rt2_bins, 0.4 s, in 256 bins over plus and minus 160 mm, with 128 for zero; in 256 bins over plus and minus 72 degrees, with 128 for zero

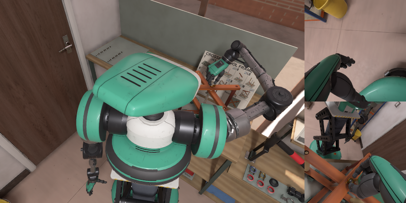R 432 -300 1152, 5 -7 -100, -48 87 -9, 6, tips 15 32 124, 16 62 125, 6 44 74, -10 40 66, -21 39 59. L -5 332 445, 5 -47 -88, 40 -80 45, 96, tips 15 12 123, 21 -106 124, 4 -106 125, -13 -107 122, -28 -104 102. Base. Camera -362 -20 1829, 66 4 -75, 13 -99 6

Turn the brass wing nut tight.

0 129 128 124 128 128 110 234 128 128 128 128 128 128 128 128 128 128 128 128 128 128 128 128 128 128 128 128 128 0 128 128 128 128 128 128 128 128 128 128 128 128 128 128 128 128 128 128
